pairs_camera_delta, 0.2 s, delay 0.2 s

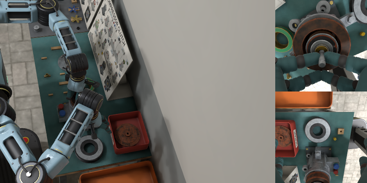R -186 152 1465, -14 55 82, -95 16 -26, 112, tips 19 -76 125, 19 77 125, -19 76 125, -19 -77 125. L -255 15 1632, -14 55 82, -24 79 -57, 1, tips 19 10 106, 19 -8 104, -19 -4 111, -19 5 111. Base. Camera 1553, 13 -55 -82

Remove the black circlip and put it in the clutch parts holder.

R: position x=+0 y=+0 z=+0 thumb thumb_x=+0 thumb_y=+0 thumb_z=+0 index index_x=+0 index_y=+1 index_z=-1 middle middle_x=+0 middle_y=+0 middle_z=-1 ring ring_x=+0 ring_y=-1 ring_z=-1 | L: position x=+1 y=-1 z=-4 rotation rx=+0.0 ry=+0.1 rz=-0.1 grip=-1 thumb thumb_x=+0 thumb_y=+1 thumb_z=+0 index index_x=+0 index_y=+0 index_z=-1 middle middle_x=+0 middle_y=+1 middle_z=+0 ring ring_x=+0 ring_y=+1 ring_z=+0 | base forward=+0 left=+0 turn_left=+0.0
